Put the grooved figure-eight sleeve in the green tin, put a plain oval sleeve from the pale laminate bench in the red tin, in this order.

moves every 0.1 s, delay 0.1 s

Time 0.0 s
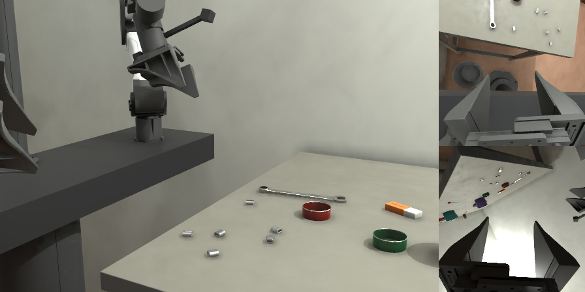C514 R438542415582534545471458586075 L483533505530582451470459414075

hold
L500501497500499502500
L501503493499496504500
L502504486498493507500
L502505479496490511500
L501507474495488514500
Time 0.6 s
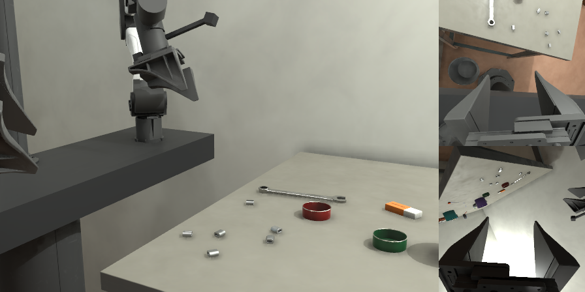C514 R438542415582534545471458586075 L483534502527583451476457413075

L502508473495486515496
L502508473496486515500
L502509473496485515496
L501510472496486516500
L501510472495486516495
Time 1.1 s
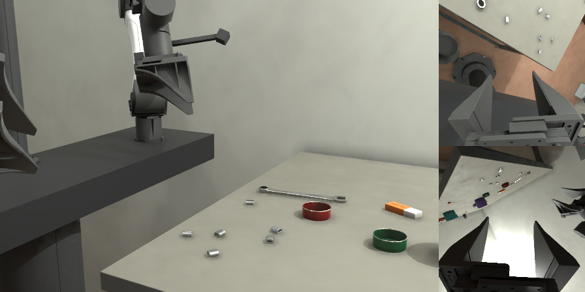C514 R438542415582534545471458586075 L484539488516585449510447416067

L502509472495486515500
L501509472496486515495
L502510472496486515500
L502510472496486515495
L502511472496486516500
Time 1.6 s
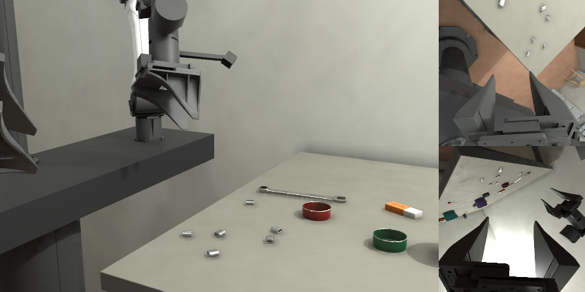C514 R438542415582534545471458586075 L485544474506583445542448426052

L502511471495486516495
L502512472495486515500
L502513473496487515495
L503513473496487516500
L503513473496487516495
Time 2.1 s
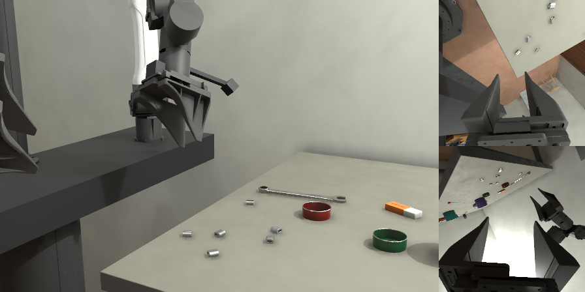C514 R438542415582534545471458586075 L485549462499580440568457441042

L502514474496486515500
L501516474496486515496
L501517475495486516500
L502518475495487516500
L502520478496487515500
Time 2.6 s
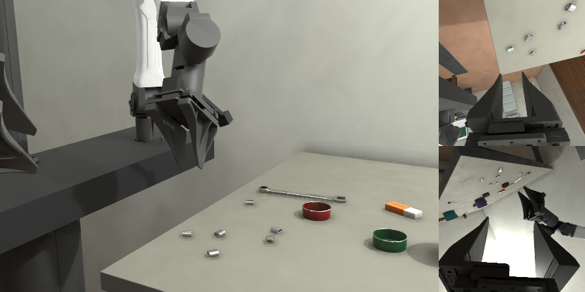C514 R438542415582534545471458586075 L486558448492573432590476464033

L501521481496487515500
L501521485496488514500
L501519490497490511500
L500516495498493509500
L500512499499495506500
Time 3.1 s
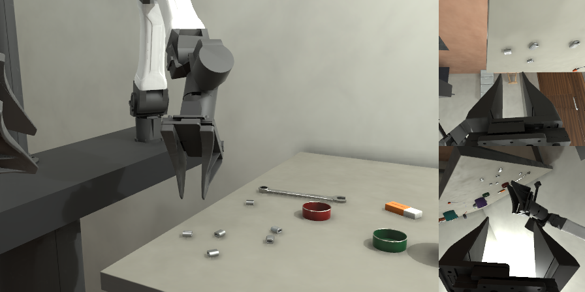C514 R438542415582534545471458586075 L487566440491567426598494483033

L500508500500497504500
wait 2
L500502501
hold
L499506498500500501500
L496512493499500501500
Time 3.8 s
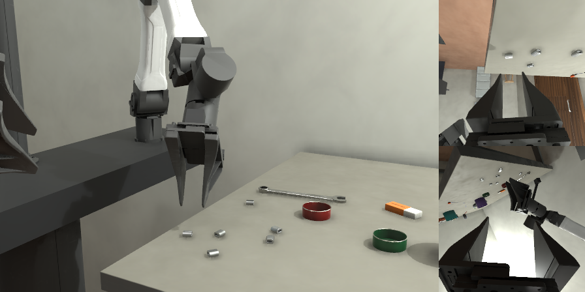C514 R438542415582534545471458586075 L487569439491566425599499487033

L496518492
L496522492499500500500
L496521495
L497517498
L498511500
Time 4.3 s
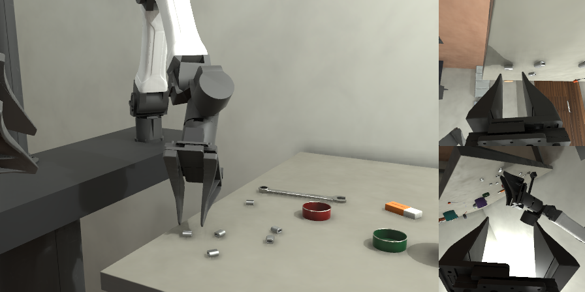C514 R438542414583534545471458586075 L485577436490564424599500487033

L499508500
L499506501
hold
hold
L499504502501500501467
hold
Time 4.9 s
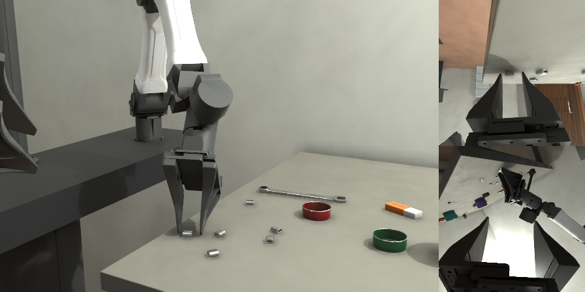C514 R438542415582534545471458586075 L485579435490564424599499487033

hold
hold
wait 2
L499497501
L503488501501499501500
L517479499501497500500
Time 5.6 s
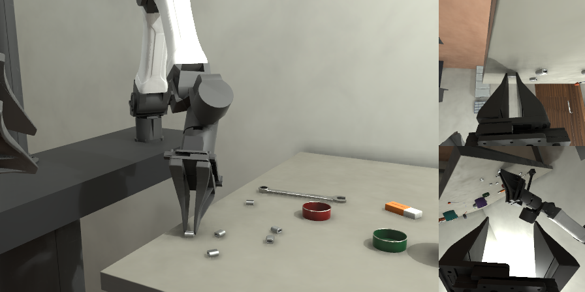C514 R438542415582534545471458586075 L486579436490564424599500487014

L533472495501495500500
L548474491501493500500
L555479488501493500500
L557488489501493500500
L558494491502493500500
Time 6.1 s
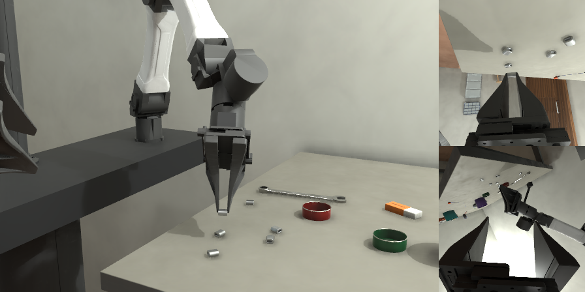C514 R438542415582534545471458586075 L502569433497566425600500496014

L559498494503492501500
L559499494503492501500
L560500493502492500500
L559500492502493500500
L560502493503493501500
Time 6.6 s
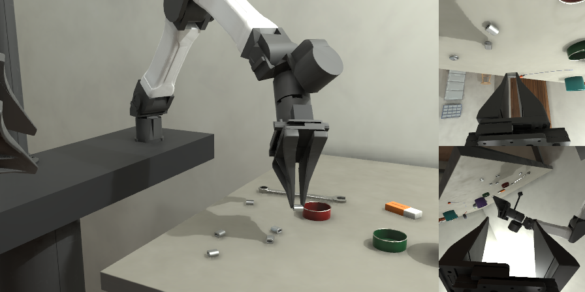C514 R438542415582534545471458586075 L531566429506568427600500509014

L558504494503493501500
L549507496503494501500
L537512498503495502500
L524516500
L513517501
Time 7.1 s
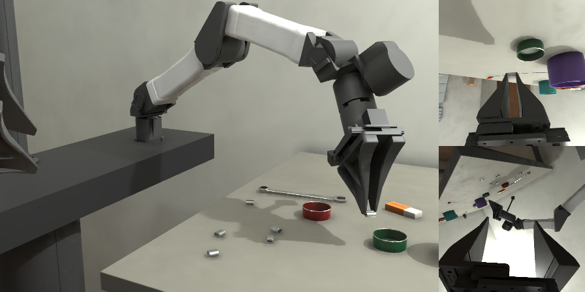C514 R438542415582534545471458586075 L558565425515569429598499519014

L506513503
hold
hold
hold
L505503499500500501500
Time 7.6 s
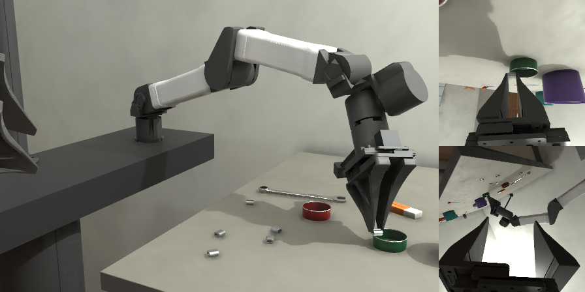C514 R438542415582534545471458586075 L562568424515570430598499520014

L513498494497500500500
L513507494497500500500
L508520497499500501500
L503523500
L499519502
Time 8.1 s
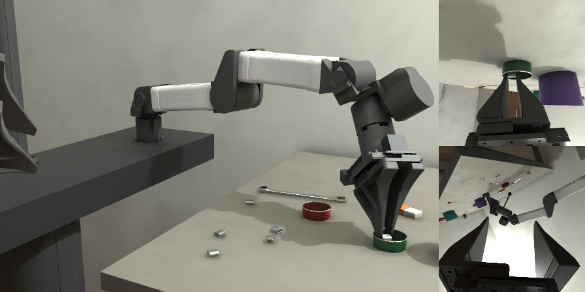C514 R438542415582534545471458586075 L567569421516566426598498520014

L495522505503500504500
L494528507504500505510
L493532508506500506507
hold
L489541511509499508500
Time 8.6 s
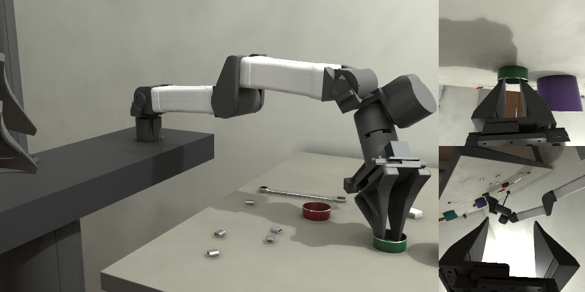C514 R438542415582534545471458586075 L570564419518560422598495519024

hold
hold
L487544516510498510500
L487538515509498509500
L490513511505497505500
L495480506500496500500
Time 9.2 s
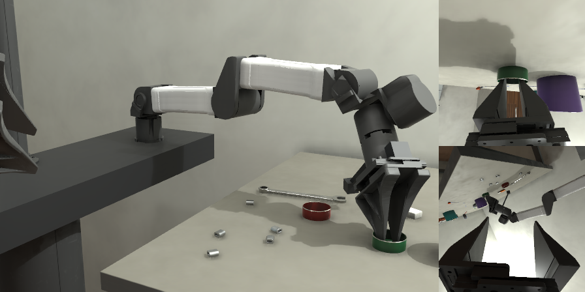C514 R438542415582534545471458586075 L569565420518560422598496519021

L487457502497495498500
L473447497495496497503
L457455495495497497500
L447471495497497498500
L443490498499496500500
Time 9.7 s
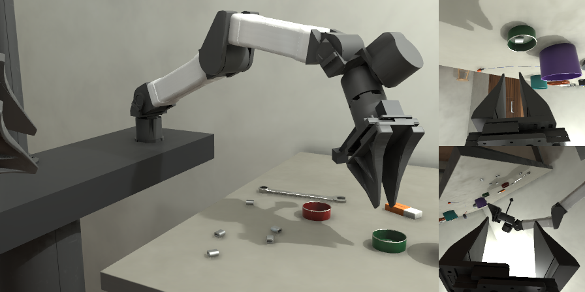C514 R438542415582534545471458586075 L557553421522560423597497526024

L442502501500496501504
L442507503501496501500
L442506501500496501503
L442505499500497501500
L442506498499498501500
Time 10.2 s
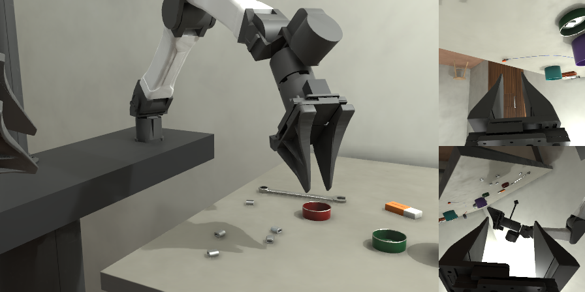C514 R438542415582534545471458586075 L528554420526562425595499532031

L446509497499499500500
L451513497500499500500
L460516497
L469516497499500500503
L479511498
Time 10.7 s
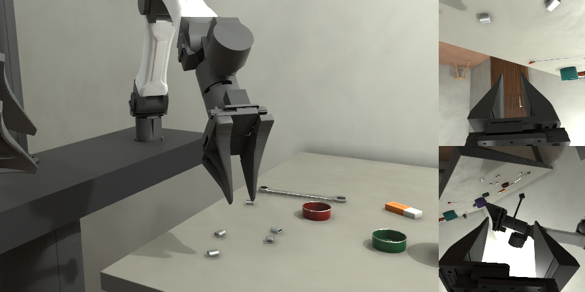C514 R438542415582534545471458586075 L502563419526564428594500534031

L490503497
L498494497
hold
L500484496
hold
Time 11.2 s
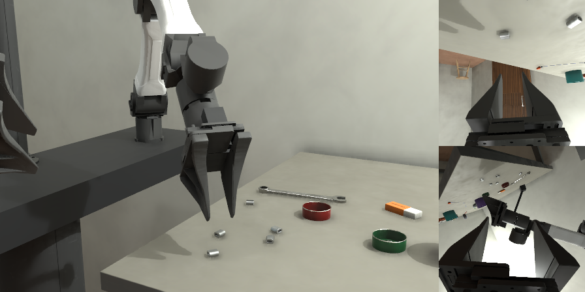C514 R438542415582534545471458586075 L496570420525566429594500533034

hold
hold
hold
hold
hold
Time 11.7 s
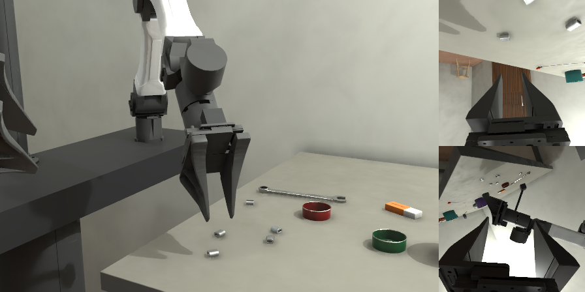C514 R438542415582534545471458586075 L496569419525565428594500533034

L499497503
L497503505
L497508507
L497510504
L497510502
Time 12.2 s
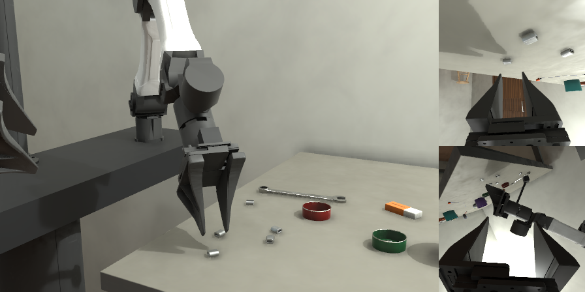C514 R438542415582534545471458586075 L496573421526564428594500533034

L499507499
L499506499
hold
L499507503
hold
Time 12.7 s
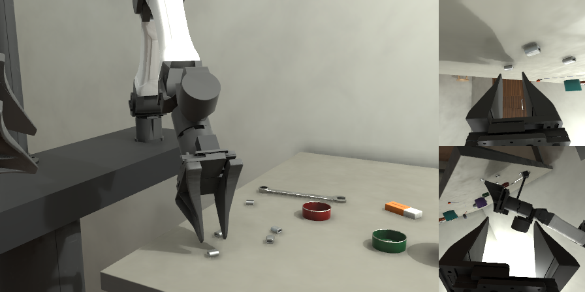C514 R438542415582534545471458586075 L495575421526562426594500533034

L498506501
L498508498
L498510494
L498509492
L499507492
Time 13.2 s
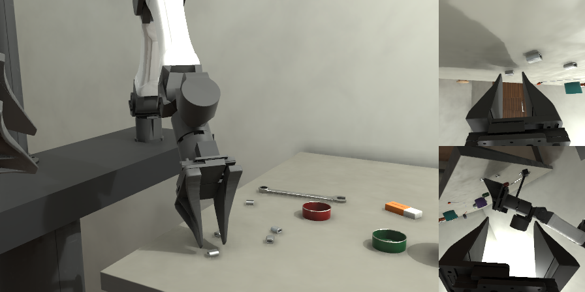C514 R438542415582534545471458586075 L495577421526563427594500533034

L500505495
L500507498
hold
L498507499500500500467
hold
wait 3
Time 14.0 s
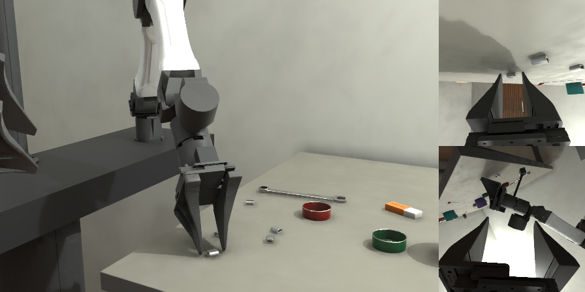C514 R438542415582534545471458586075 L494579419526562426594500533033

hold
hold
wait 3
L500500501501499500500
L502492502
L510482509502496501500
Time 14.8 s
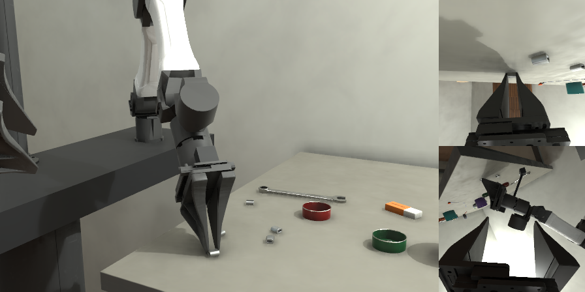C514 R438542415582534545471458586075 L495578419526562426594500534014

L520472515501492501500
L533469522499490500500
L542473528499489500500
L544482534501488500500
L543489537502488501500
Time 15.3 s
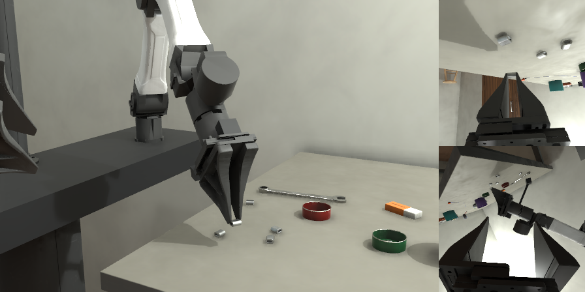C514 R438542415582534545471458586075 L504570426533564431590500543014

L542495538502489501500
L542498538502489501500
L541499536502489501500
L539499534501490501500
L534500528501492501500
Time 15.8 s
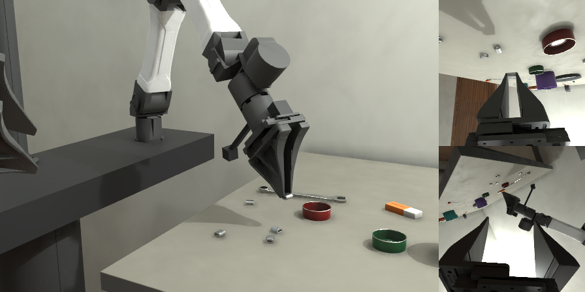C514 R438542415582534545471458586075 L528566446546567442579500562014

L527502523501494501500
L519504516500496500500
L511507509500498500500
hold
L501505502
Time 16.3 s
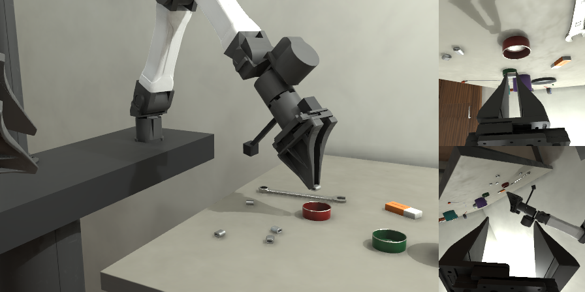C514 R438542415582534545471458586075 L540567456551567447572500569014

hold
hold
L502512502
L505520502
L505526502
L504525500
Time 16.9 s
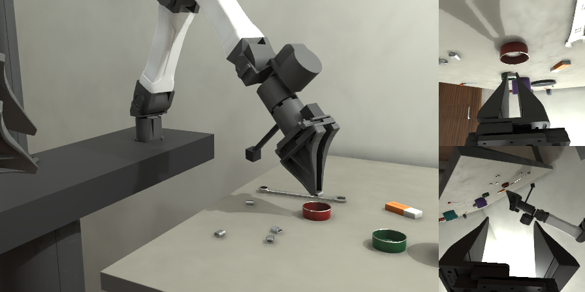C514 R438542414583534545471458586075 L541570456551567447572500569014

L502521500
L501515500
L500510501
L500508501500500501510
L500506501500500501507
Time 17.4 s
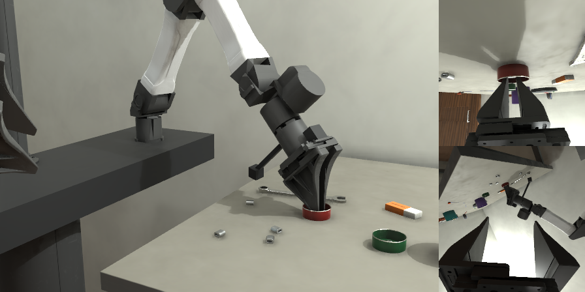C514 R438542415582534545471458586075 L542579456551568447572500569014

L499505502
hold
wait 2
L499497502
L499487503501500501507
L497472506
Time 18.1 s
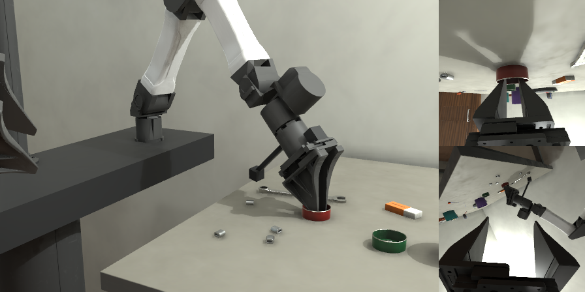C514 R438542415582534545471458586075 L543579456551567446572500569021

L493457507499500499530
L488451512
L483456520498500498520
L478469524499500499500
L478481523500500499506
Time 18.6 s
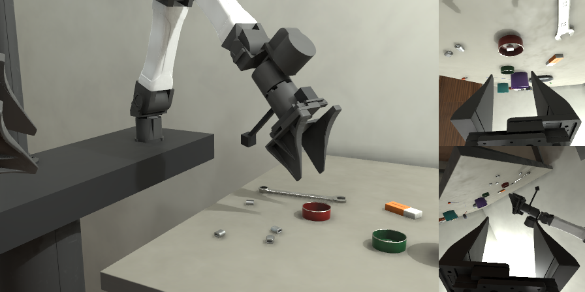C514 R438542415582534545471458586075 L538561461551566446572500569069

L484489519500500500500
L489492514
L493495507
hold
hold
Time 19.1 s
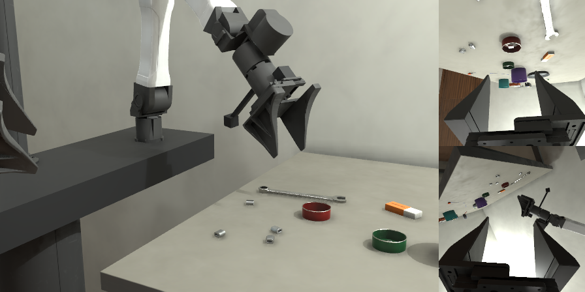C514 R438542415582534545471458586075 L531555469552566446572500569075

hold
hold
hold
hold
hold
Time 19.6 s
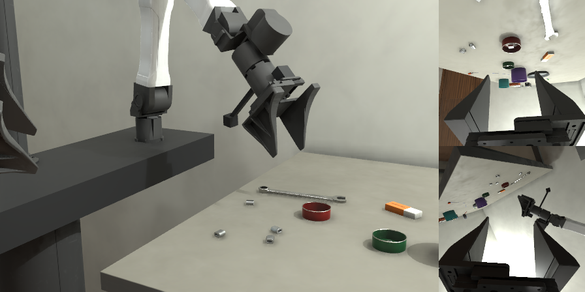C514 R438542415582534545471458586075 L530555469552566446572500569075

hold
hold
hold
hold
hold
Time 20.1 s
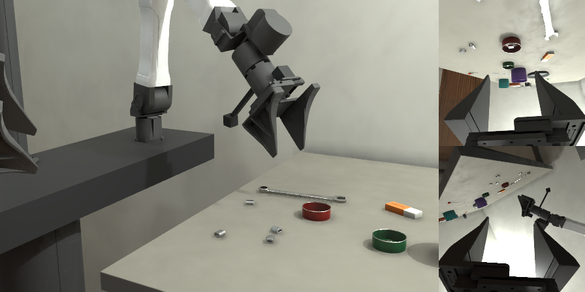C514 R438542415582534545471458586075 L530555469552566446572500569075

done
